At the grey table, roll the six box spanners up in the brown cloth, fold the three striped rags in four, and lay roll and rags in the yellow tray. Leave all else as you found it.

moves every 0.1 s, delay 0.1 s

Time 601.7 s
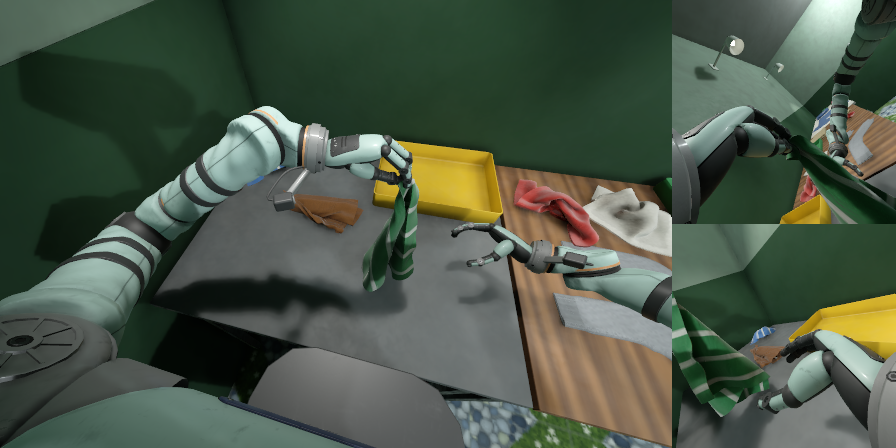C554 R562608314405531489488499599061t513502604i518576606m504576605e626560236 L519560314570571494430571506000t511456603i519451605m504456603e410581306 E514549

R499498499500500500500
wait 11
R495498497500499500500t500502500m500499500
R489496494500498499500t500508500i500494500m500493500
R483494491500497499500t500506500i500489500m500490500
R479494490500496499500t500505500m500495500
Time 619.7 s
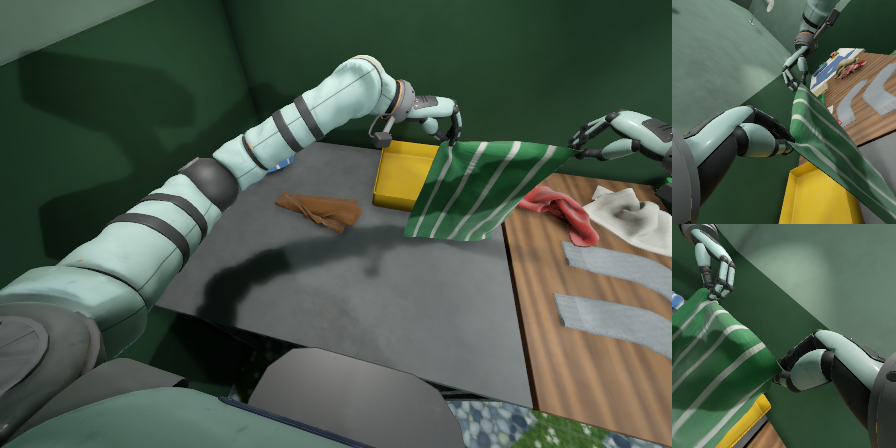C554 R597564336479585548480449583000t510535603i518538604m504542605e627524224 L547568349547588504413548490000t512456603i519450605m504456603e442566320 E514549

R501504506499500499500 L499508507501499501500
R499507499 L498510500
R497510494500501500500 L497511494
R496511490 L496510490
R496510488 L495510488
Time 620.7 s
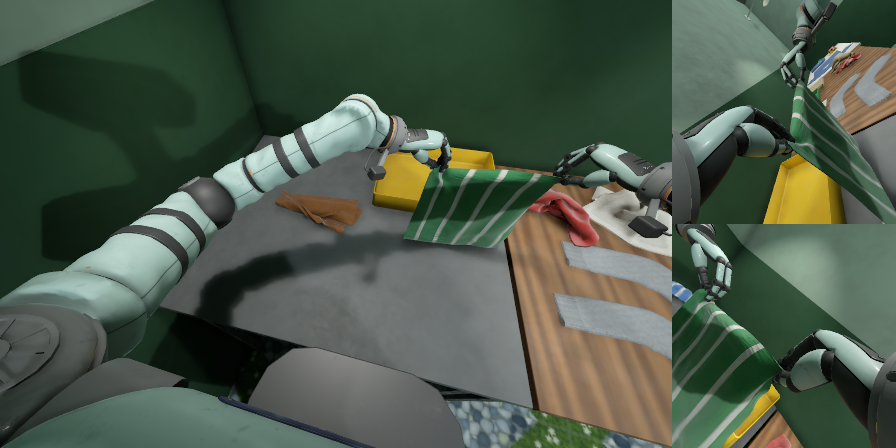C554 R596576330480586547480450584000t510535603i518538604m504542605e628526223 L545581343546589506412547489000t512456603i519450605m504456603e439573317 E514549

R495513483498500499500 L495512484499500501500
R494513483498500499500 L495513483499500502500
R493514483498500499500 L495514483500500502500
R494514483497500499500 L495514483500499502500
R494515483497500499500 L495514482499499503500
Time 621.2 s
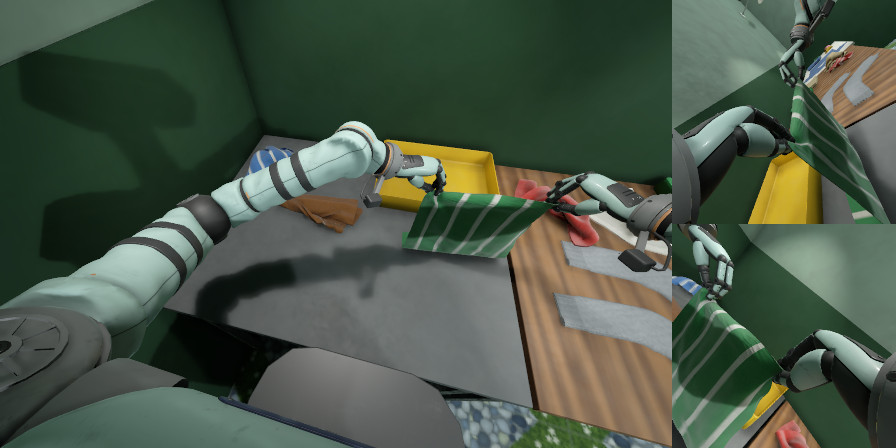C554 R593584321481588543480453586000t510535603i518538604m504542605e629533217 L543589335544590505411544488000t512456603i519450605m504456603e435580314 E514549

R493515483497499500500 L495514483
R494514483497499500500 L494515483500500502500
R494514483497500499500 L494514482500500503500
R494515482497500499500 L495514483500500503500
R494514482497500499500 L495514483499499502500
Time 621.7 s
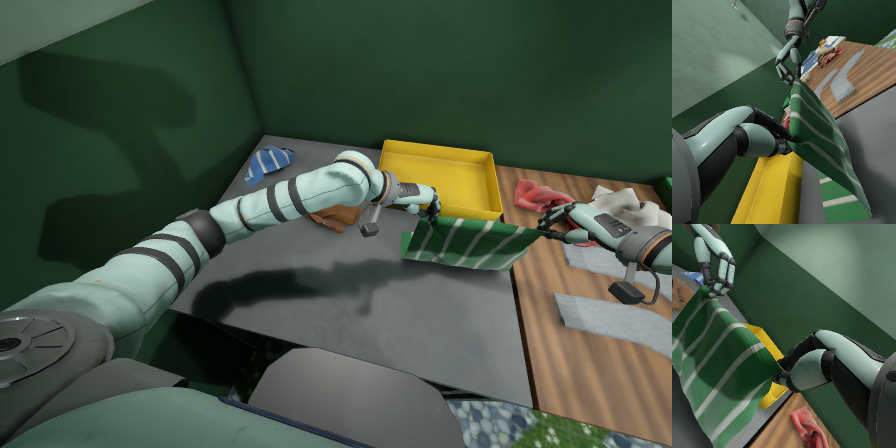C554 R591593312482591538479458589000t510535603i518538604m504542605e629535212 L540598325539592505409540487000t512456603i519450605m504456603e432586310 E514549

R495514483497500499500 L495514483499499502500
R494514483497500499500 L495514483500500502500
R494514483497500499500 L495514483500500502500
R495513484 L495513484499499502500
R496511486498500499500 L496511486499499502500
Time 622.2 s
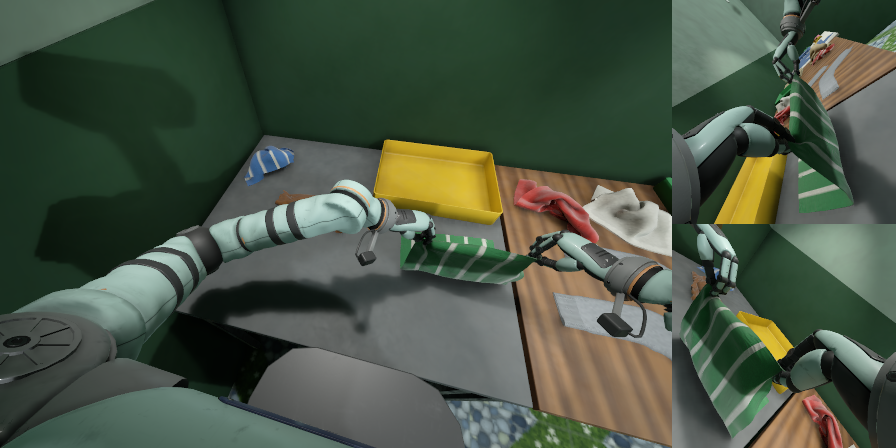C554 R588603302483593533478464591000t510535603i518538604m504542605e629539206 L538608315535593505408536485000t512456603i519450605m504456603e430593304 E514549

R496507489 L497507490500500502500
R497504493499500500500 L497505494
R498501496 L498502497
hold
L499498499
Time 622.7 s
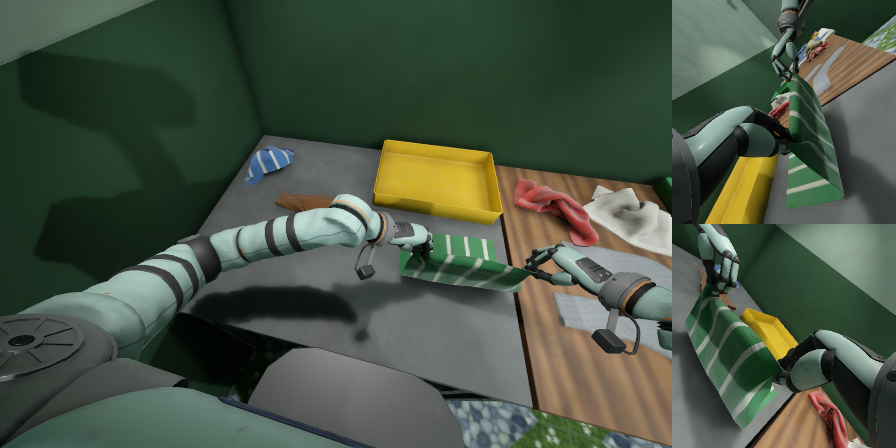C554 R587605299483593531478465591000t510535603i518538604m504542605e629540205 L537611313534594505407534485000t512456603i519450605m504456603e430595302 E514549

hold
hold
hold
R499499499
R500499499
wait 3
R499499501 L499500501
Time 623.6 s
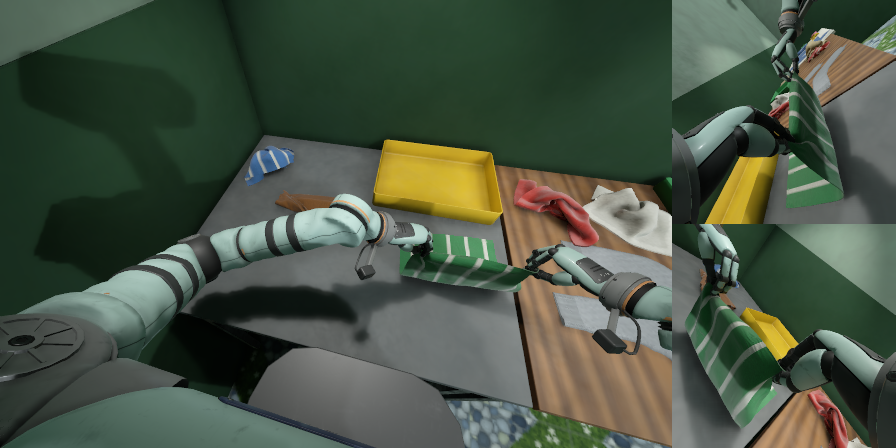C554 R588606299483593531478465591000t510535603i518538604m504542605e629540205 L537611312534594505407534485000t512456603i519450605m504456603e430595302 E514549

R500500504 L500501504
R501503508499501499500 L501502507500500501500
R502504512498501499500 L502503509500500502500
R503505515498501500500 L503505511
R504505516498501500500 L504505513500501501500
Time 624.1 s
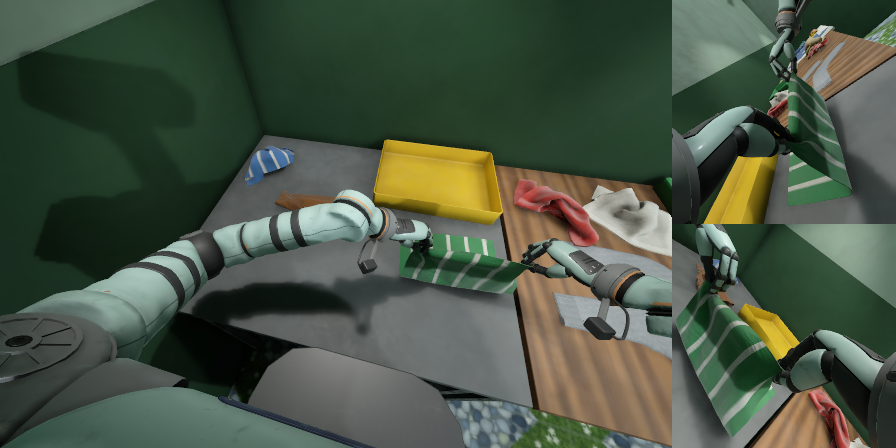C554 R589608304484594530479467592000t510535603i518538604m504542605e630542209 L538613316532595505406532485000t512456603i519450605m504456603e431594304 E514549

R503506516498501499500 L504505513500501502500
R503506517498501499500 L503505513500500502500
R504506517498501499500 L503505513500500502500
R503505516498501499500 L504506512500501502500
R503506515498501499500 L503507511500501502500
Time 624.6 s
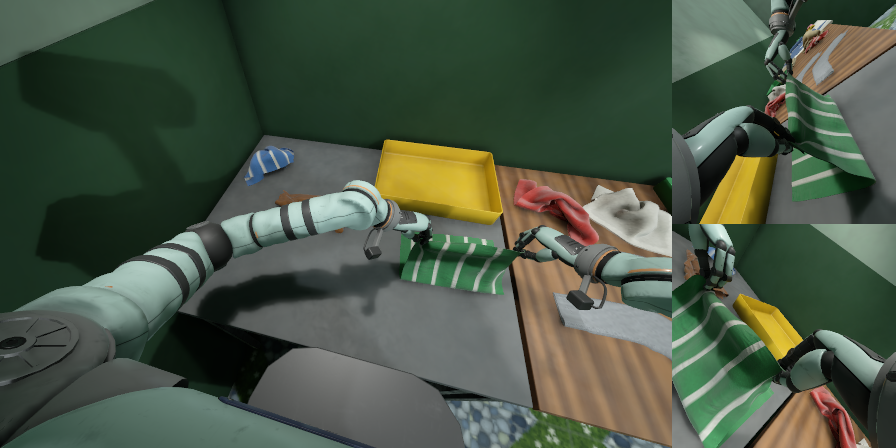C554 R592612313485595526480471594000t510535603i518538604m504542605e630546218 L541617324528596504405529486000t512456603i519450605m504456603e435591306 E514549

R503508514498502499500 L502507511500500502500t506471482
R502509513 L502507510500500502500
R502509512498502499500 L503507509500501502500
R502510511 L502508508500501502500
R502511511498502499500 L501509508500501502500
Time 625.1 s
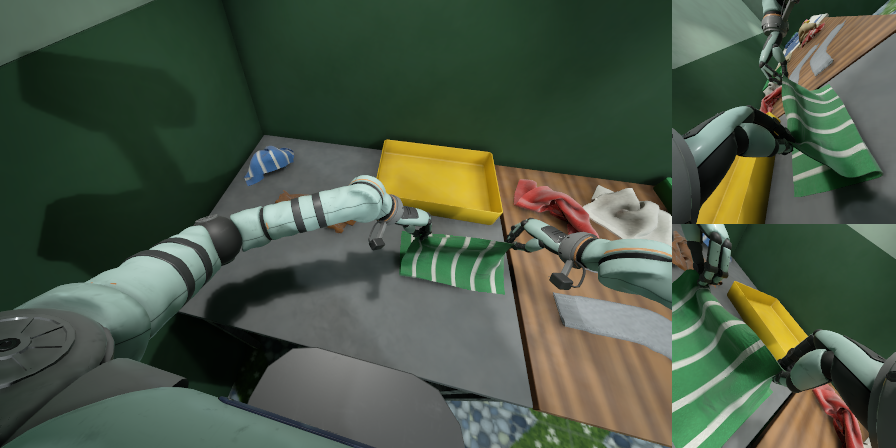C554 R594618321487596523483475595000t510535603i518538604m504542605e629550226 L543622330524597503404525488000t512456603i519450605m504456603e439588308 E514549

R502510512497502500500 L502509508500501502500
R502510512498502500500 L502508508500501502500
R502510511498502499500 L502508509500501503500
R502510511498502499500 L502508509500501503500
R502510511498501499500 L502508507500501502500
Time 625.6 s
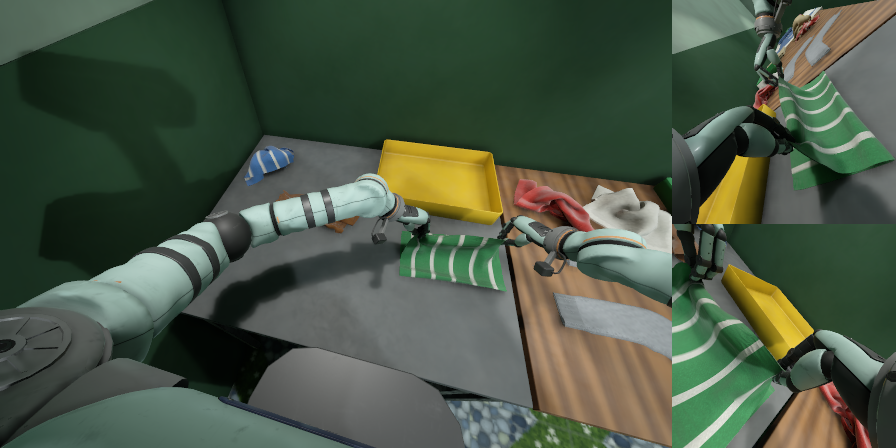C554 R596625328488597519486480597000t510535603i518538604m504542605e627555234 L545628335520598502403520490000t512456603i519450605m504456603e444587309 E514549

R501510510498501499500 L501508507500501501500
R501509508 L500508506500501501500
R501510506499501499500 L500508504
R500509505 L500507503
R500509504 L500507503
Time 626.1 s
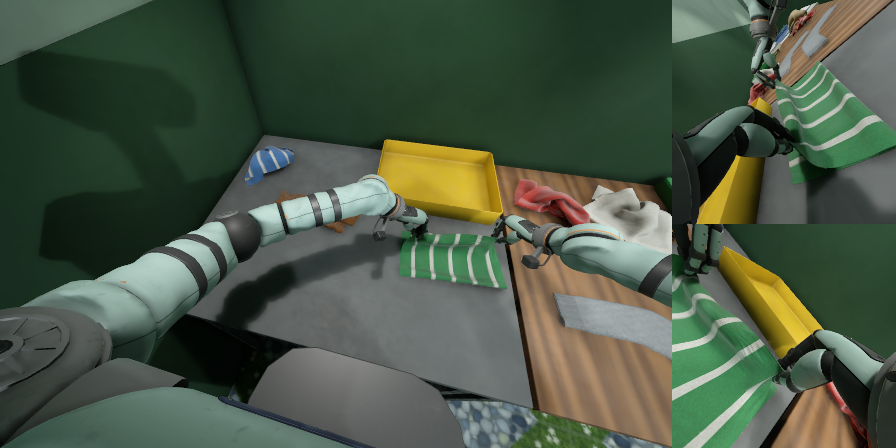C554 R597632333489598516487483598000t510535603i518538604m504542605e625558240 L546633339518598501402518491000t512456603i519450605m504456603e448587309 E514549

R500509503 L500507502
R500509503 L500508502
R499508503 L500507502
R500507503 L500505502
R500505502 L499503501
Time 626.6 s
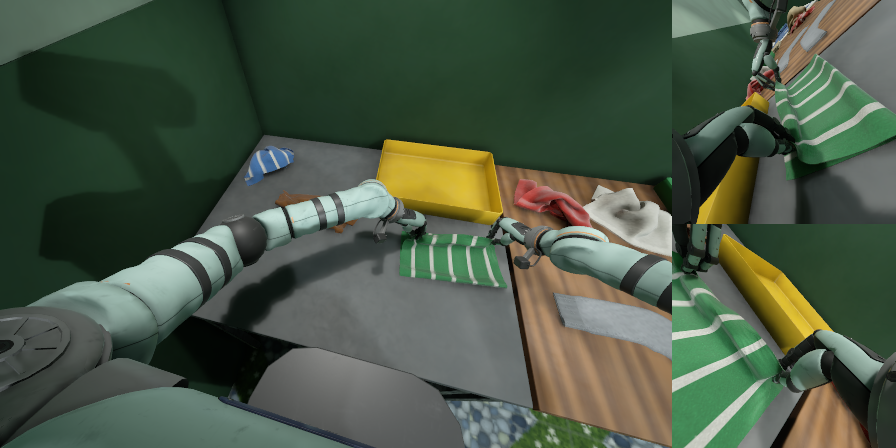C554 R597638335489598516487483598000t510535603i518538604m504542605e623562244 L546638340518598501402518491000t512456603i519450605m504456603e451588307 E514549

R499502500 L499501500
L499500500
R499499499
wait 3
Lt503484491i498503498m499492502
Lt500505499i498490500m499491502
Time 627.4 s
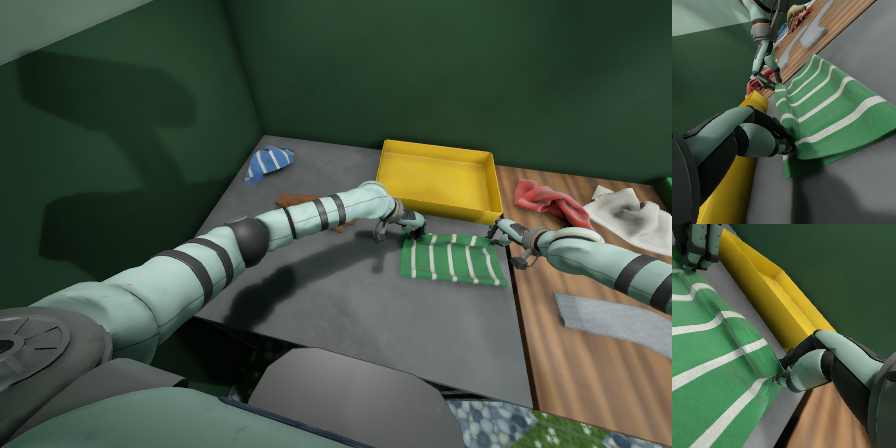C554 R598639336489598516487483598000t510535603i518538604m504542605e622563245 L546639341518598501402518491000t512456603i519450605m504456603e452588307 E514549

Li498490500
Lt500510500
Lt497516502m500498501
Lt497518502
hold
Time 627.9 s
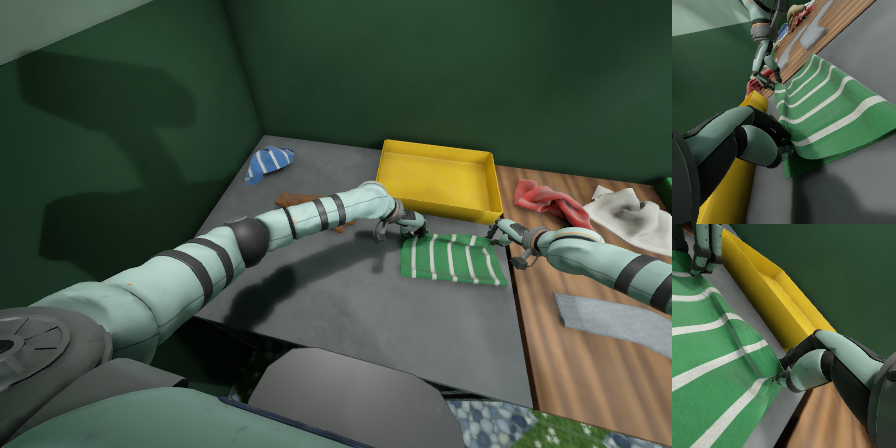C554 R598639336489598516487483598000t510535603i518538604m504542605e622563245 L546639341518598501402518491007t511463602i518440605m503447605e452588307 E514549

hold
hold
hold
Rt501500499i499505501m500509500
Rt499487501i499508502
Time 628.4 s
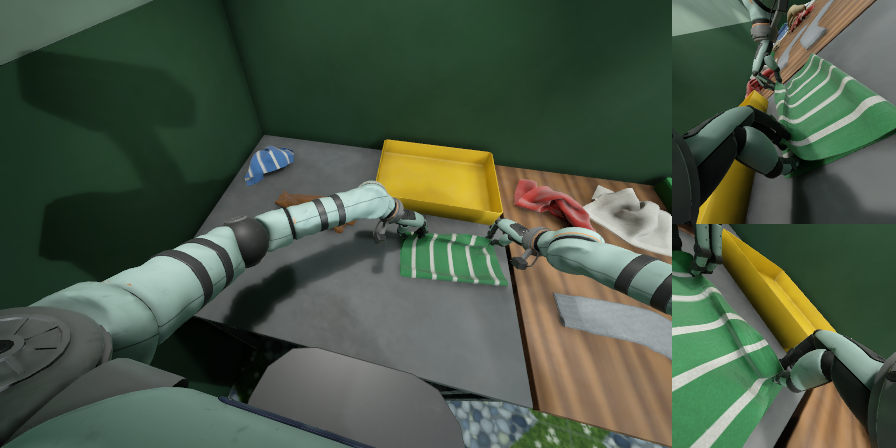C554 R598639336489598516487483598000t510535603i518538604m504542605e622563245 L546639341518598501402518491022t509477604i518439605m503447605e452588307 E514549

Ri499508502m500509500
Rt500489501i500508501
Ri500508501
Ri500508501
Ri500508500
